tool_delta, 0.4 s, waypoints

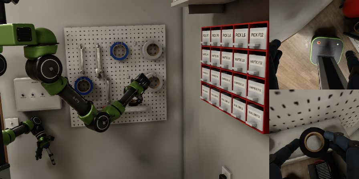R -24 395 1783, 7 64 76, 100 -3 -6, 50, tips 0 -36 145, 12 28 147, -12 35 146. L -572 734 1722, 3 100 4, 80 0 -60, 126, tips 0 75 145, 12 -74 147, -12 -74 147. Camera 1678, -1 18 98, 100 4 0

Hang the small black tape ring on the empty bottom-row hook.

R495510424504556509485t500514497i500484496m500488498 L500500500500500500500
